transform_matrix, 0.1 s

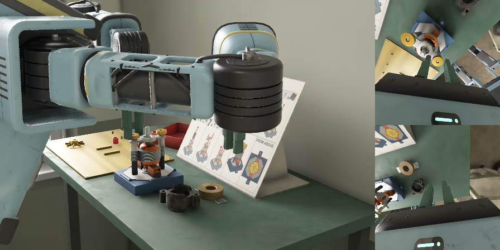R 415 -320 163, 0 0 -100, -12 -99 0, 22. L 357 -30 132, 0 -1 -100, -94 -34 0, 33. Base. Camera -297 -1055 500, 60 75 -28, 78 -63 0
right matrix: 0.993 -0.115 0.001 0.415 -0.115 -0.993 0.001 -0.320 0.000 -0.001 -1.000 0.163; gripper: 0.022
left matrix: 0.338 -0.941 0.005 0.357 -0.941 -0.338 -0.005 -0.030 0.006 -0.003 -1.000 0.132; gripper: 0.033
base: 0.000 0.000 0.000

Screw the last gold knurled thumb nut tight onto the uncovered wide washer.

right matrix: 0.993 -0.115 0.000 0.415 -0.115 -0.993 0.001 -0.320 0.000 -0.001 -1.000 0.162
left matrix: 0.758 -0.652 0.003 0.358 -0.652 -0.758 -0.010 -0.030 0.009 0.005 -1.000 0.132
